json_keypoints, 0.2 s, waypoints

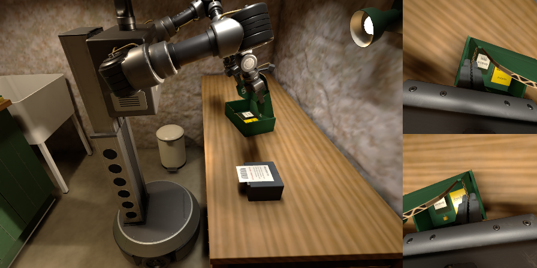R 585 -21 183, 46 9 -89, 12 -99 -4, 2. L 538 189 184, 44 11 -89, 30 -95 3, 2. Base. Camera 247 -874 598, 6 82 -56, 100 -9 -2
{"right": {"points": [530.6, -31.5, 288.8, 584.0, -10.2, 182.9, 586.6, -31.8, 182.1]}, "left": {"points": [484.4, 176.1, 291.3, 540.8, 179.0, 184.8, 534.3, 199.7, 184.2]}, "base": [0.0, 0.0, 0.000]}

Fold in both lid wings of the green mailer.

{"right": {"points": [495.4, -40.9, 258.1, 566.2, -16.6, 163.7, 568.9, -36.5, 162.7]}, "left": {"points": [448.9, 168.0, 259.4, 522.5, 176.2, 164.5, 516.7, 195.7, 163.8]}}
